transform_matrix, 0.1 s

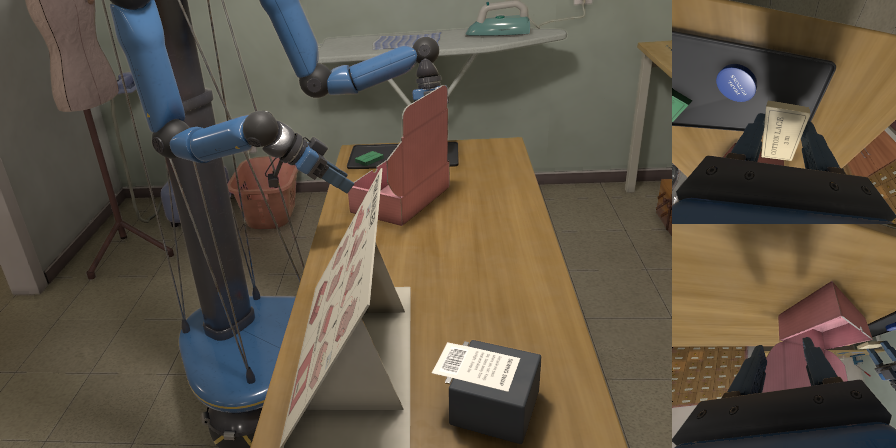R 532 -83 132, 49 55 -67, -79 61 -7, 52. L 474 398 73, 23 -20 -95, 86 51 10, 51. Base. Camera 1409 -1092 749, -59 65 -48, 77 63 -10
right matrix: -0.371 -0.788 0.491 0.532 -0.567 0.611 0.552 -0.083 -0.735 -0.074 -0.674 0.132; gripper: 0.052
left matrix: -0.463 0.856 0.229 0.474 0.838 0.507 -0.202 0.398 -0.289 0.099 -0.952 0.073; gripper: 0.051
base: 0.000 0.000 0.000

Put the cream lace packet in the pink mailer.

left matrix: -0.492 0.838 0.236 0.473 0.821 0.536 -0.194 0.394 -0.289 0.098 -0.952 0.075; gripper: 0.050
